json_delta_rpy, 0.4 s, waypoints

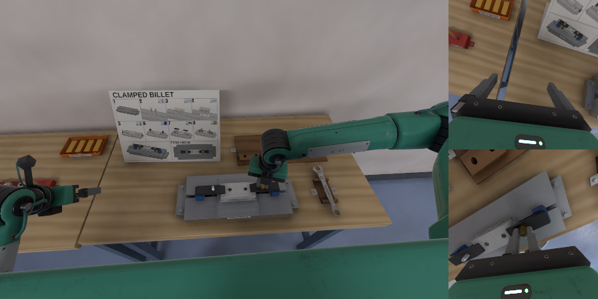R 426 -159 956, 1 -1 -100, -31 -95 0, 17. L 410 430 1004, 51 3 -86, 6 -100 0, 110. Base. Head -4 52. Camera 129 -5 1543, 61 -4 -79, -7 -100 0

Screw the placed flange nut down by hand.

{"right": {"position": {"x": -0.1, "y": 0.7, "z": -0.2}, "rotation": {"roll": 0.3, "pitch": 0.0, "yaw": -33.6}, "grip": 0.11}, "left": {"position": {"x": -0.4, "y": -0.3, "z": -0.1}, "rotation": {"roll": -0.1, "pitch": 0.0, "yaw": 0.0}}, "base": {"forward": 0.1, "left": 0.1, "turn_left": 0.0}, "head": {"pan": 0.1, "tilt": 0.0}}
